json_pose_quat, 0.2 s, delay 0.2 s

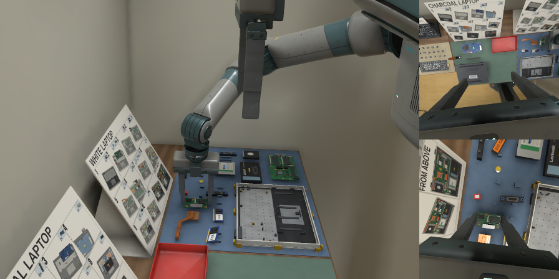R 575 -317 22, -1 -21 -98, -100 4 0, 70. L 486 193 513, 0 0 -100, 0 -100 0, 128. Base. Camera 550 908 736, -1 -92 -39, -100 -1 3
{"right": {"position": [0.575, -0.317, 0.022], "rotation": [0.075, 0.690, -0.716, 0.071], "gripper": 0.070}, "left": {"position": [0.486, 0.193, 0.513], "rotation": [0.000, 1.000, 0.001, -0.001], "gripper": 0.128}, "base": [0.000, 0.000, 0.000]}

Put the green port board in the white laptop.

{"right": {"position": [0.512, -0.270, 0.067], "rotation": [0.054, 0.691, -0.719, 0.051], "gripper": 0.066}}
